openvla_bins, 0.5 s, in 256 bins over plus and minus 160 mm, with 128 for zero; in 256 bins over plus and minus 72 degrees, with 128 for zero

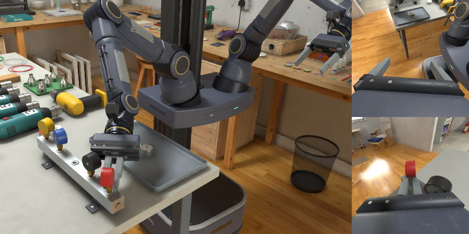R -143 144 772, -1 75 -66, -100 -4 -3, 11. L 440 -169 1148, -70 71 -3, -37 -32 87, 110. Camera 545, 5 -90 -44

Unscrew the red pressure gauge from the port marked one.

128 127 130 128 128 128 61 128 128 128 128 128 128 255
